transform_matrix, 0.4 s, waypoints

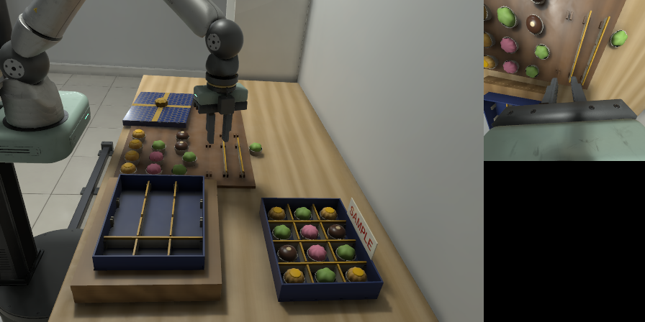R 538 -238 105, -1 0 -100, 95 31 -1, 26. Base. Camera 489 -1022 528, 12 84 -52, 99 -9 8
matrix: -0.313 0.950 -0.006 0.538 0.950 0.313 -0.001 -0.238 0.001 -0.006 -1.000 0.105; gripper: 0.026
base: 0.000 0.000 0.000

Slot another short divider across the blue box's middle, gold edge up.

matrix: -0.030 1.000 0.003 0.559 1.000 0.030 0.003 -0.186 0.002 0.003 -1.000 0.072
